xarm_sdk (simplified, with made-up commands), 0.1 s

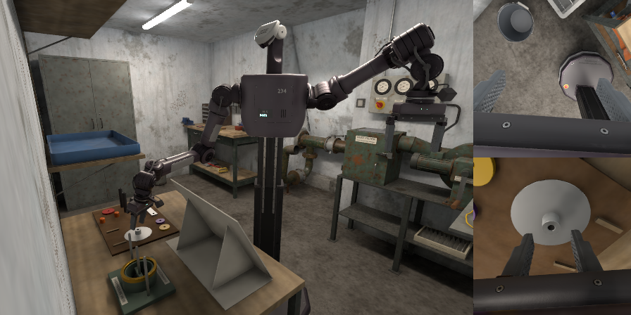R 353 -552 880, -6 -29 -96, 98 -20 0, 44. L 500 376 1266, 0 0 -100, 0 -100 0, 110. Base. Camera 1223 -33 1410, -96 -11 -25, -12 99 0
right.set_servo_cartesian([352.8, -552.2, 879.8, -179.9, 17.2, 78.7])
right.set_gripper_position(341)
left.set_servo_cartesian([499.5, 375.6, 1266.2, 179.9, 0.1, 0.0])
left.set_gripper_position(850)
base.move(0.0, 0.0, 0.0)

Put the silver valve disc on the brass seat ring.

right.set_servo_cartesian([352.2, -553.5, 864.2, -179.8, 17.2, 78.2])
base.move(-0.1, 0.0, 0.0)
